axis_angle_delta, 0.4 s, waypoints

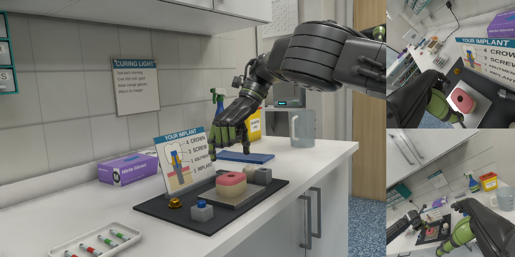R 479 -145 357, 9 89 -45, 99 -11 -2, 96, tips 15 -12 123, 21 106 124, 4 106 125, -13 107 122, -28 104 102. L 601 245 119, 2 -1 -100, -21 -98 0, 56, tips 15 3 124, 15 -92 125, 7 -44 74, -10 -40 66, -21 -39 59. Camera 77 753 292, 79 -60 -14, -61 -79 -7

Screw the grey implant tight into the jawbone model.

right position: 0.0 0.0 0.0; rotation: -0.59 -0.81 -0.02 0.1
left position: 2.3 -1.5 0.0; rotation: -0.17 -0.56 -0.81 13.2; gripper: 2.9; thumb: 0.0 -2.0 0.0; index: 0.0 1.8 0.0; middle: 0.0 0.0 0.1; ring: 0.0 0.0 0.0; little: 0.0 0.0 0.0
